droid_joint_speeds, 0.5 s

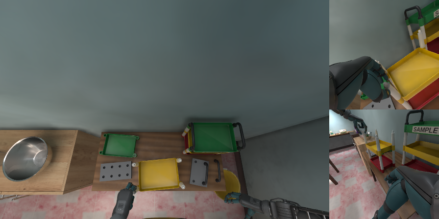R joints 0 79 -94 88 7 37 51, -22 -381 214, -50 36 -78, 69 71 -11, 96, tips 15 -12 123, 21 106 124, 4 106 125, -13 107 122. L joints -13 59 -93 131 -59 -78 109, 69 156 309, 8 -7 -99, -100 0 -8, 24, tips 14 -29 124, 24 -68 126, 6 -68 125, -11 -42 61. Torso joints 660. Base. Head 0 69. Camera 216 0 1078, 36 0 -93, 0 -100 0

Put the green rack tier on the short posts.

[0.00, 0.00, 0.00, 0.00, 0.00, 0.00, 0.00, 0.00, 0.000, 0.000, 0.000, 0.000, 0.000, 0.000, 0.000, 0.000, 0.000, 0.000, 0.000, 0.000, 0.04, 0.23, 0.05, 0.17, 0.01, 0.05, 0.00, 0.75, 0.002, 0.002, 0.002, 0.000, 0.003, -0.001, 0.000, 0.000, 0.000, 0.000, 0.002, 0.006, 0.000, 0.000, 0.000, 0.000, 0.00, 0.00]
